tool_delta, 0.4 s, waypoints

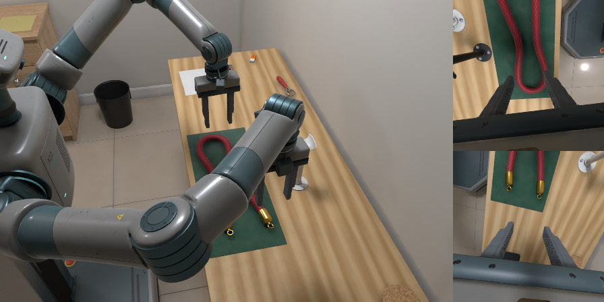R 111 732 597, 0 100 0, 96 0 28, 64. L -31 785 955, 0 100 -1, -96 0 -28, 64. Camera 972, 0 69 72, 100 1 0

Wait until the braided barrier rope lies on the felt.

R501500500500500500500 L404479486499499500500
